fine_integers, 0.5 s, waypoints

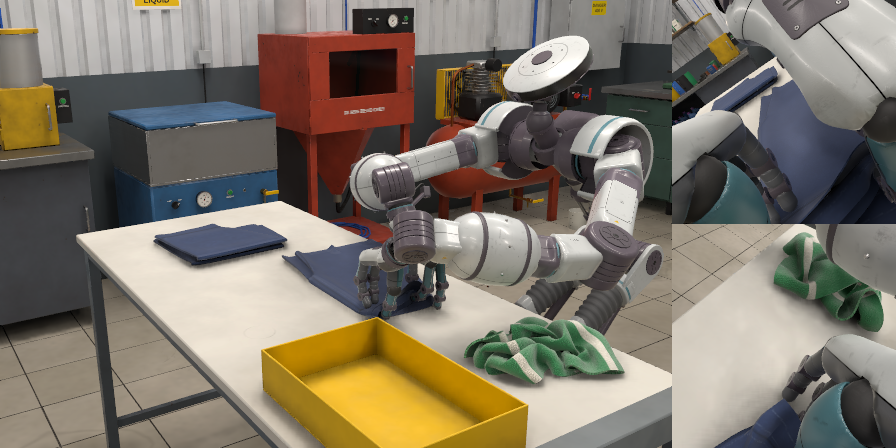R 768 211 30, -1 -20 -98, 0 98 -20, 33, tips 22 38 154, 30 116 154, 5 67 155. L 885 206 29, 0 -21 -98, 0 98 -21, 33, tips 21 -16 153, 30 -73 155, 6 -66 154. Base. Camera 1753 1447 658, -50 -81 -29, -85 53 -1
76794,21054,3025,36,-31174,3076,3263,2182,3847,15354,2971,11584,15414,541,6716,15510,88507,20647,2920,28,-31211,3288,3266,2060,-1628,15318,2951,-7256,15452,579,-6610,15425,0,0,0

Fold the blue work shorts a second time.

76945,20578,1931,50,-31021,3814,1406,2183,4475,15289,2960,11427,15439,541,6077,15466,88661,20156,1962,27,-31109,3903,984,2176,-3174,15380,2950,-6293,15471,579,-6115,15432,0,0,0
